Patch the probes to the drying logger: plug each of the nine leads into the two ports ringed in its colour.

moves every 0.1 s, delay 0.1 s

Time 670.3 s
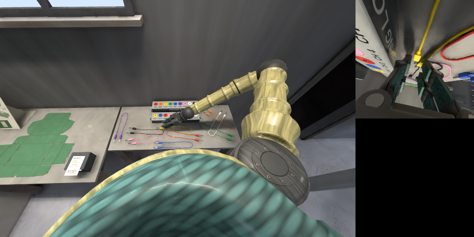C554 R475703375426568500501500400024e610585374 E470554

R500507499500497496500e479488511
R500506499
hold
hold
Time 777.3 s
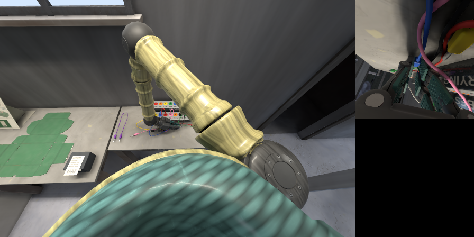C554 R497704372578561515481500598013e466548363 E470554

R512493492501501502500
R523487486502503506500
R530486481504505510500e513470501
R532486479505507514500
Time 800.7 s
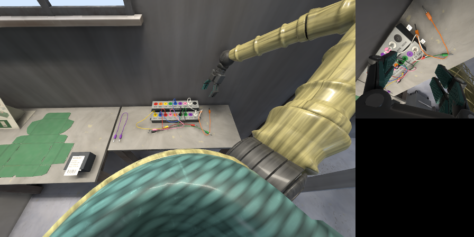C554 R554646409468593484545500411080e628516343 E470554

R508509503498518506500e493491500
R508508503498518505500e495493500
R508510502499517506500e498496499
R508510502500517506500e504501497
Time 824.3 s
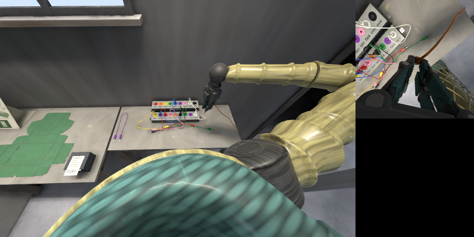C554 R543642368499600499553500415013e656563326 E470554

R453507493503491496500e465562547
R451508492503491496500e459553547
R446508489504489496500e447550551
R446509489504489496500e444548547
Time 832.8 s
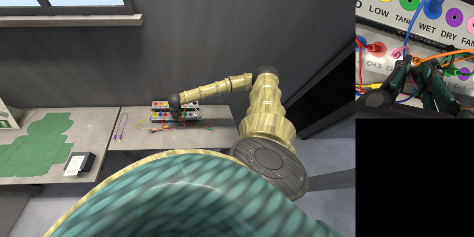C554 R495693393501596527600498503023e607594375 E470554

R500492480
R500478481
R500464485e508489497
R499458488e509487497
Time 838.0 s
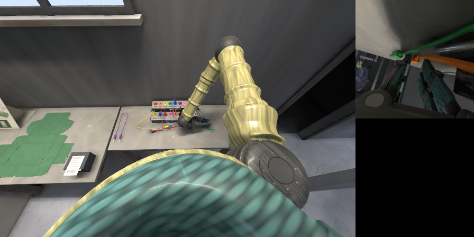C554 R559704378586547523474500597025e557569391 E470554

R499502500
hold
hold
R500502500500500501475
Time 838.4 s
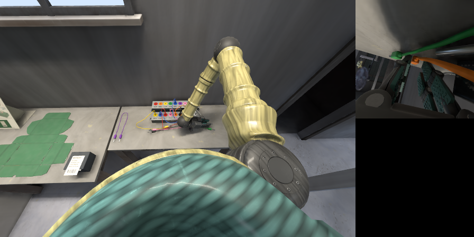C554 R559704379586546523474500597025e556569392 E470554

hold
hold
hold
R496494500
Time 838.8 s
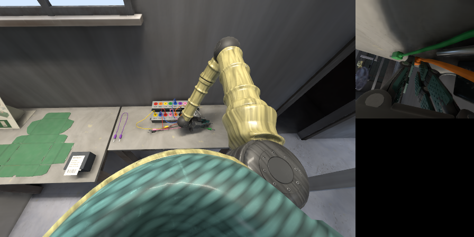C554 R559704378586546523474501597013e556569392 E470554

R490480498501501503500
R479470495502503506500e513474497
R468469491503506511500e517475495
R461474489504508514500e514479495
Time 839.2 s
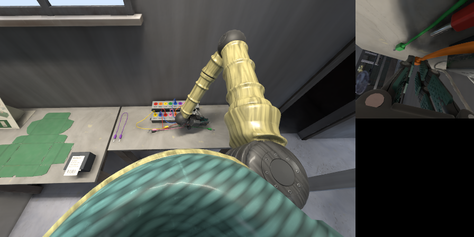C554 R552695377583552521477497597013e559563391 E470554

R457480489504509515500e511483496
R455484489504509515500e506488497
R454487488505509515500e503493498
R454489487505509515500e502495499
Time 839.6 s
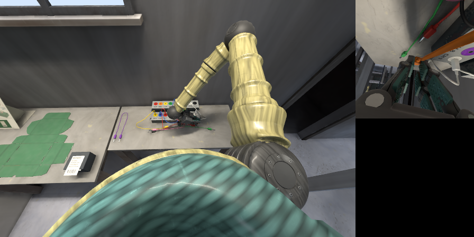C554 R533687372572568515492486599013e564554389 E470554

R454491487504508516500e500498499
R453492488504508516500e500497500
R453492489504509516500e497499500
R453492490504509516500e496500500
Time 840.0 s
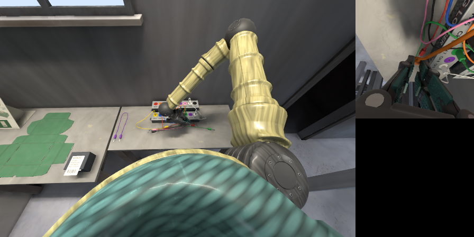C554 R513683367556582513508479597013e563553389 E470554

R452491492504508516500e495501500
R452489495504508516500e496499500
R453487499504509516500e498498500
R455485504504509516500e499497499
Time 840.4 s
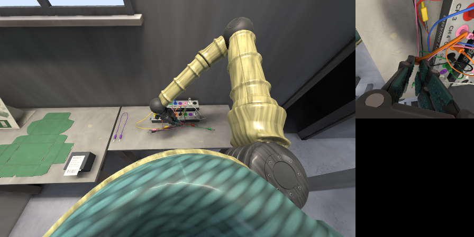C554 R492678364538592512526477594013e561552389 E470554

R458482510505508516500e505496499
R463479519505508516500e512496497
R471477529505508516500e523495496
R479477536504508516500
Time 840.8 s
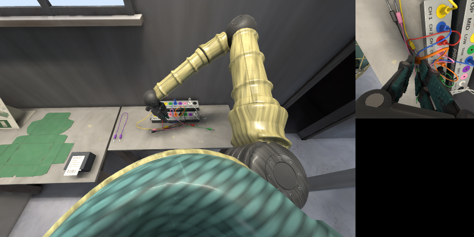C554 R475670371518597515543478588013e563550389 E470554

R484479541504508516500
R487485544505509516500
R489489547505509516500e531509494
R493494550506508516500e531514494
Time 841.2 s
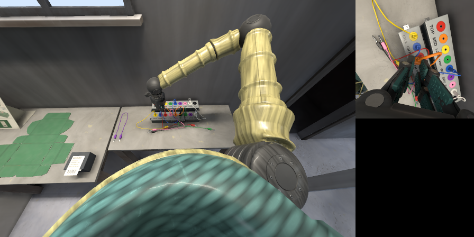C554 R468662389497598521558485580013e575549386 E470554

R498500550506508516500e528517494
R500509548505508516500e524521495
R500520544505508516500e519525497
R500528535505507514500e515527498
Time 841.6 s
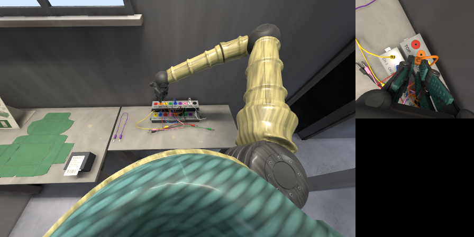C554 R467663409478593529570494571013e586556384 E470554

R500531520504505510500e507526500
R501524507502503505500
R500512502501502502500
R500504499
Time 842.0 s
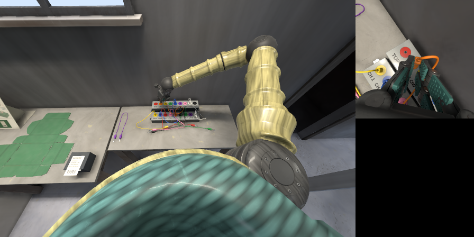C554 R467674417469589534575500566013e590565383 E470554

hold
hold
hold
R499506501500500499500
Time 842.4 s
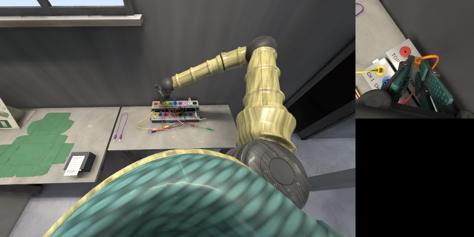C554 R467674417469589535575500566013e590566383 E470554

R498512501500500498500
R498514501
R499512500
R500507499
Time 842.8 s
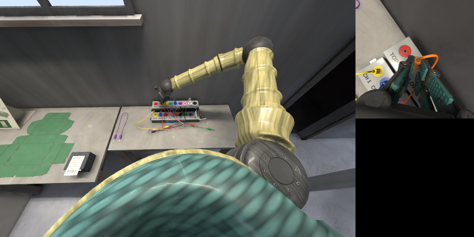C554 R467679417471589534575499566013e587567384 E470554

hold
hold
R500500500495500496500e493496502
R500501500490500492500
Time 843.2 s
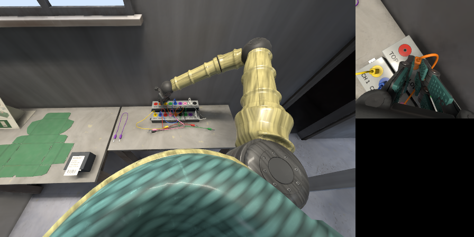C554 R466680417471590534575499566013e587568385 E470554

R500502500489500489500
R500504499490500490500
R499510499493500493500
R500517500
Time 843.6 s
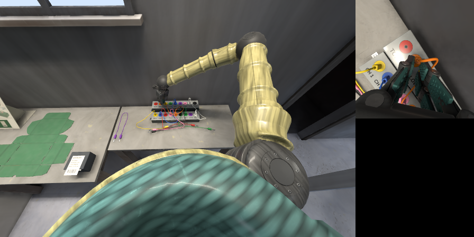C554 R466680418483596521575499566013e579563387 E470554

R501525500
R500527501
R500518500
hold
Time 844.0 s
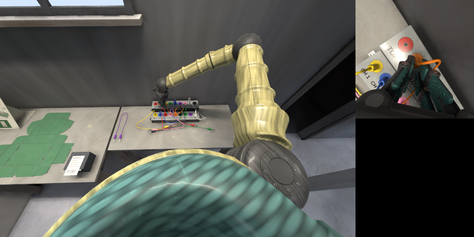C554 R466685418484597520575499566014e576565388 E470554

R500509500
hold
R500508500498500499500
R500505500
R500501500498500499510
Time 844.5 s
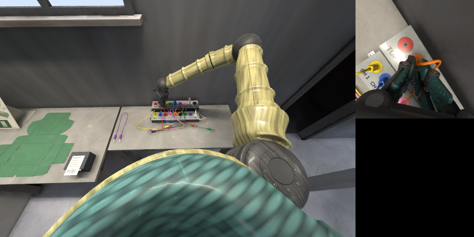C554 R466685418484597520575499566013e576565388 E470554

R500500500
hold
hold
R501499498
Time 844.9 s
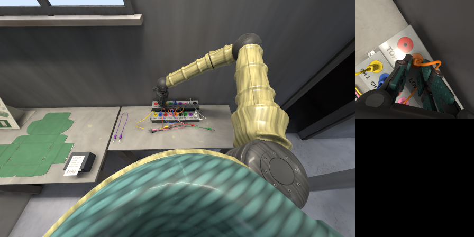C554 R466685418484597518575500566023e576565388 E470554

R506498492e508501498
R512497485e515501496
R516496481e518499495
R516493482e519497494
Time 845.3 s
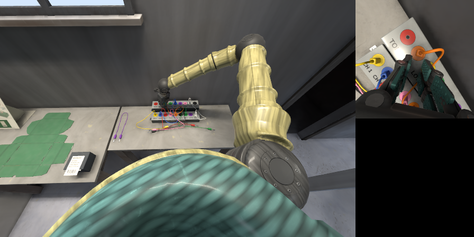C554 R470685413485597518575499566023e579565387 E470554

R512481486e519491493
R507468490e519486492
R505460492e516481492
R505461491500501500540e515484492
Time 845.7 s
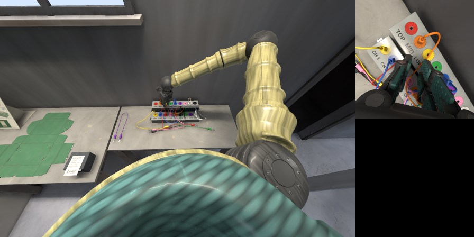C554 R475674408484597519575499566023e588561384 E470554

R502471492497505501540e513490494
R499483492493509503540
R496491490490512504540
R493493487488513504519
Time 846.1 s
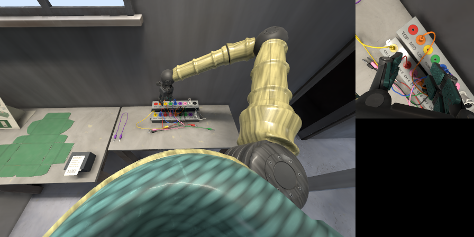C554 R476664404483598514581506559069e594557381 E470554

R492495485488514505500
R492497484489514505500
R492499484489514505500
R492501485488514505500
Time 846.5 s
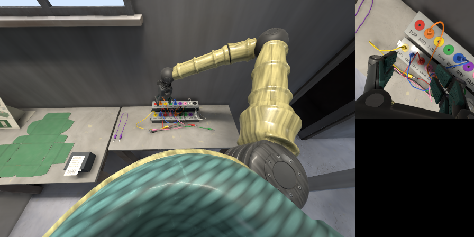C554 R472662398478597501590520538080e595558381 E470554

R492502485488514505500
R491502486489514506500
R492503486489514506500
R492504486489513505500
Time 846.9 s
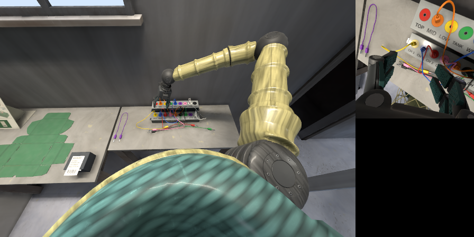C554 R469663392469595491594532513080e596561380 E470554

R492504486489514505500
R492505487488514505500
R492505487488514506500
R492506488489514506500
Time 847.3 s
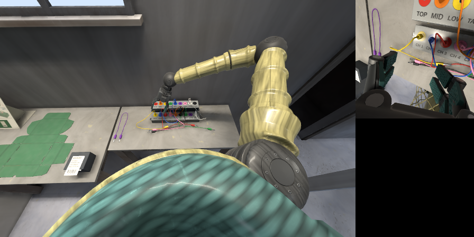C554 R465665386459590482591539487080e598565380 E470554

R493507488489514505500
R493506489489514505500
R493507489489514505500
R494507489489514506500
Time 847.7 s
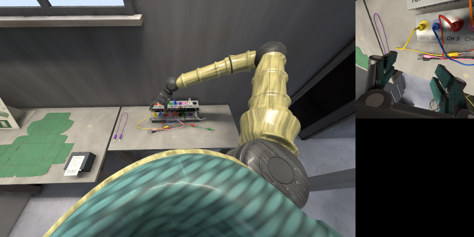C554 R462668381448583478583541461080e600569379 E470554

R494508489488514506500
R494509490489514505500
R494510491489514505500
R494509491489514505500
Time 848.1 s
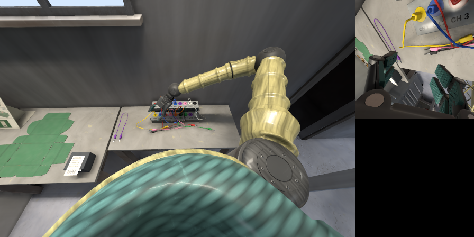C554 R459672377438575477569538438080e603574378 E470554

R495509491489514505500
R495510491489514506500
R495511491489514506500
R496511492489514505500
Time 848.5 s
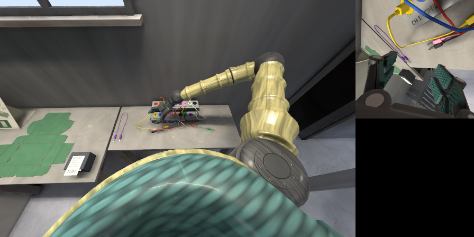C554 R457676373427565480550531419080e604579377 E470554

R496511492489514505500
R496511492489514505500
R496512493489514505500
R497513494489514505500
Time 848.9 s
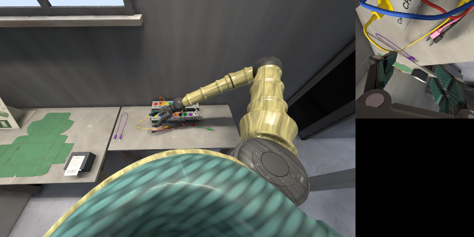C554 R456681370419557486530519406080e605584377 E470554

R497514494489514506500
R497513495489514506500
R499513496491511504500
R499511497494508503500
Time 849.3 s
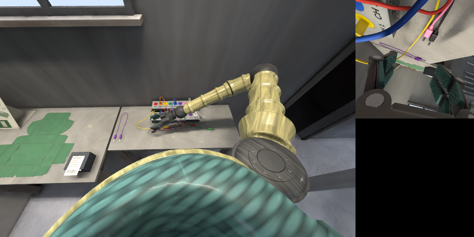C554 R454687368413549495508504400080e605592376 E470554

R499507498497505502500
hold
hold
R500500499500500499460
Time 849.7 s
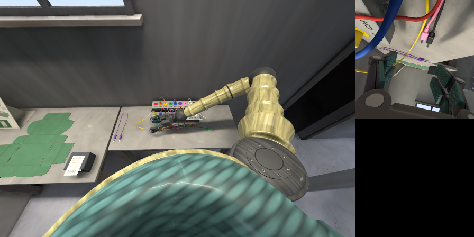C554 R454690367411546498502500400080e605596375 E470554

R500500500500500499460
R499500500500499500460
R500500499500500500460
R501500499500500500470
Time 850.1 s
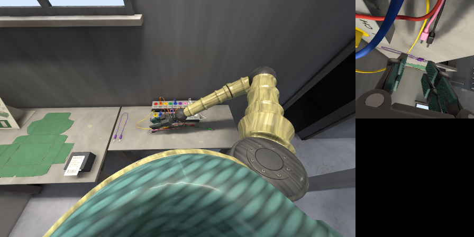C554 R455690367412547497503500400034e605595375 E470554

R499499500
hold
hold
R498501500
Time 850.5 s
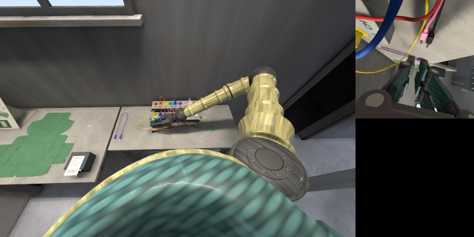C554 R455690367412547497503500400013e605595375 E470554

R488506499500499497500e476489514
R478513497501497493500e451477526
R473521498501496490500
R475526498501496489500
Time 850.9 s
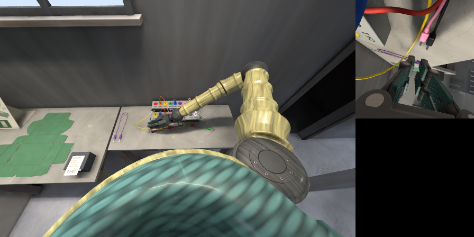C554 R448694366415552495506500400013e595591380 E470554

R485523499501497491500
R494517500501498494500
R499510500
R500504499500500499500
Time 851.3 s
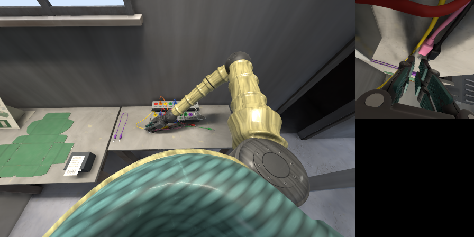C554 R443703366421561492510500401013e574584388 E470554

R500501500
hold
R500500499500500500488
hold
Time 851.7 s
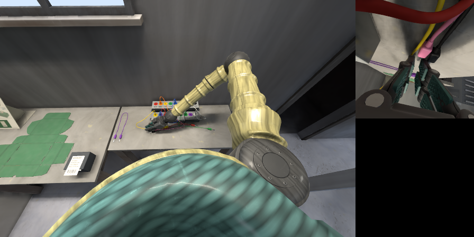C554 R443703366422562492510500400013e573584389 E470554

hold
hold
R497499500
R487499498
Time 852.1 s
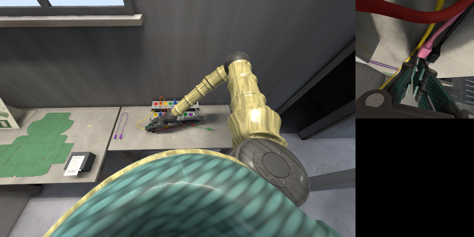C554 R443703366422561492510500400005e573584389 E470554

R476499495
R470499494e463495506
R469498494e463495505
R470497494e463495504
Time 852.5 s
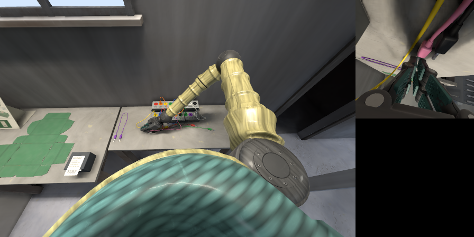C554 R433704364421561492510500400005e563583390 E470554

R473498495e467495503
R483500498e479499501
R494502499500500500522e494503500
R500501499
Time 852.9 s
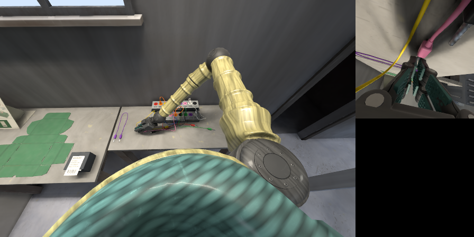C554 R424703363422562492510500400005e550581392 E470554

hold
hold
R501501499
R512500500499500505500
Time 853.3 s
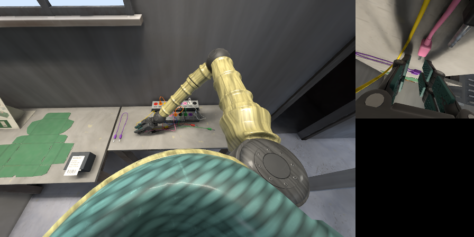C554 R423703363421561492510500400028e550582392 E470554

R523500501499500509500
R528500503499500510500e567546484
R523499502499500509500e559542481
R518500501500500508500e553542478
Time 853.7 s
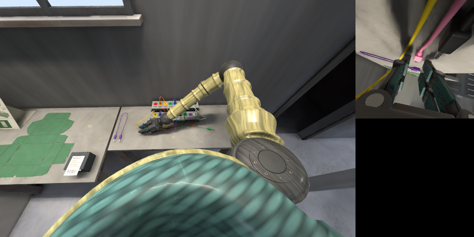C554 R431703363415552491510500400028e568594388 E470554

R511503500e535531483
R505505500e515517491
Re504510496
hold
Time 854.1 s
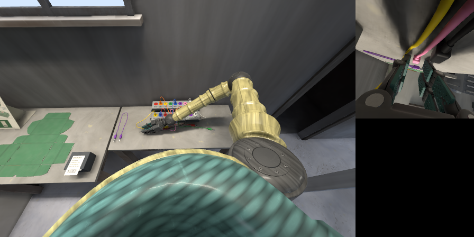C554 R436704364412547492510501400028e583606382 E470554

hold
hold
R500503500
hold
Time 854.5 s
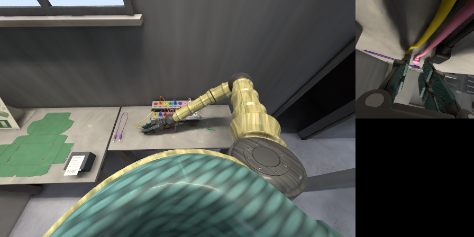C554 R436704364412547492510501400028e585607382 E470554

R501502500
R502500501
R502500502
hold
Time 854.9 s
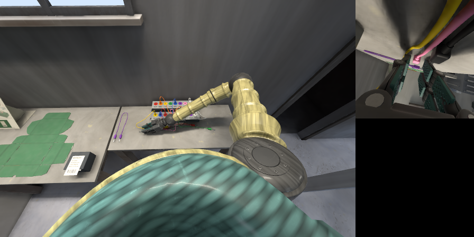C554 R437704364412547492510501400028e585607381 E470554

hold
R500501501500500500472
hold
hold
